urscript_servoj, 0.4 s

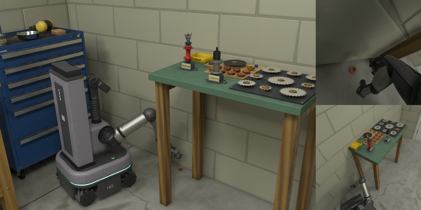R joints 127 22 12 109 -118 -41 140, 518 -230 104, 5 5 -100, 71 -70 0, 28, tips 13 11 91, 13 67 91, 5 37 62, -8 34 55. Torso joints 19. Base. Camera -811 -1860 1390, 55 75 -38, 80 -60 -3
servoj([2.2179, 0.3921, 0.2101, 1.9044, -2.0678, -0.7176, 2.4511])
rq_move(165)
set_thumb([0.013, 0.011, 0.091])
set_index([0.013, 0.067, 0.091])
set_middle([0.005, 0.037, 0.062])
set_ring([-0.008, 0.034, 0.055])
set_torso([0.019])
set_base([0.000, 0.000, 0.0000])

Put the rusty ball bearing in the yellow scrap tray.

servoj([2.0546, 0.3794, 0.2202, 1.7169, -2.0862, -0.6603, 2.4347])
set_middle([0.005, 0.037, 0.063])
